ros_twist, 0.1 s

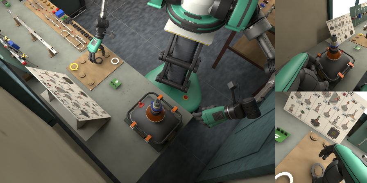R 328 -461 52, 4 12 -99, 95 -30 0, 58, tips 15 10 124, 24 83 125, 6 84 125, -10 40 66, -22 39 59. L 512 197 266, -30 -37 -88, -78 62 1, 21, tips 15 -21 125, 15 -72 125, 6 -43 74, -10 -40 66, -21 -39 60. Base. Camera 932 95 1152, -40 -19 -90, -42 91 0

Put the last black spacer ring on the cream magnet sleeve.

right_twist: {linear: {x: -0.018, y: -0.022, z: -0.011}, angular: {x: 0.00, y: 0.00, z: 0.00}}
right_gripper: {position: 0.058}
right_thumb: {thumb_x: 0.000, thumb_y: 0.000, thumb_z: 0.000}
right_index: {index_x: 0.000, index_y: 0.000, index_z: 0.000}
right_middle: {middle_x: 0.000, middle_y: 0.000, middle_z: 0.000}
right_ring: {ring_x: 0.000, ring_y: 0.000, ring_z: 0.000}
right_little: {little_x: 0.000, little_y: 0.000, little_z: 0.000}
left_twist: {linear: {x: 0.000, y: 0.000, z: 0.000}, angular: {x: 0.00, y: 0.00, z: 0.00}}
left_gripper: {position: 0.021}
left_thumb: {thumb_x: 0.000, thumb_y: 0.000, thumb_z: 0.000}
left_index: {index_x: 0.000, index_y: 0.000, index_z: 0.000}
left_middle: {middle_x: 0.000, middle_y: 0.000, middle_z: 0.000}
left_ring: {ring_x: 0.000, ring_y: 0.000, ring_z: 0.000}
left_little: {little_x: 0.000, little_y: 0.000, little_z: 0.000}
cmd_vel: {linear: {x: 0.000, y: 0.000}, angular: {z: 0.00}}
